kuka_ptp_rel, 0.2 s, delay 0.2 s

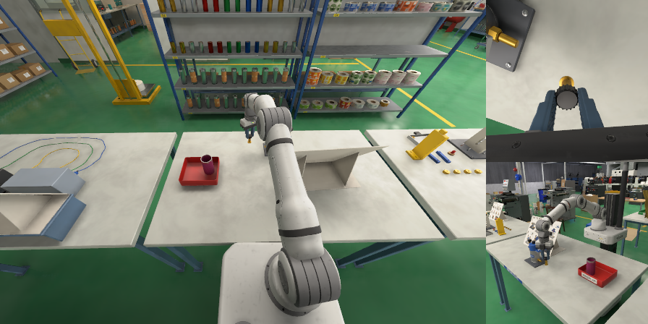R joints -8 62 51 1 67 -24, 778 108 969, 0 1 -100, -53 85 1, 27. Torso joints 575. Base. Head 0 49. Camera 3 150 1604, 66 0 -75, 0 -100 0

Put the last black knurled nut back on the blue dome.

PTP_REL {A1 1.08, A2 -1.97, A3 0.55, A4 -0.41, A5 1.52, A6 -22.12}
GRIP(0.0)
